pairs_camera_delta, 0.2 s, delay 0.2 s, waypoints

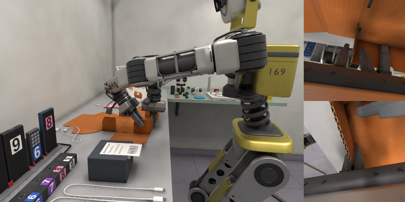R 6 116 963, -3 97 23, -98 -7 17, 3. L -44 100 874, 61 79 6, 19 -22 96, 26. Base. Camera 354, 2 -97 -23

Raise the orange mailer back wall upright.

R: position x=+0 y=+2 z=+0 rotation rx=-0.1 ry=-0.1 rz=-0.2 grip=+1 | L: position x=-9 y=-39 z=-9 rotation rx=+6.3 ry=+0.9 rz=+18.1 | base forward=+0 left=+0 turn_left=+0.0
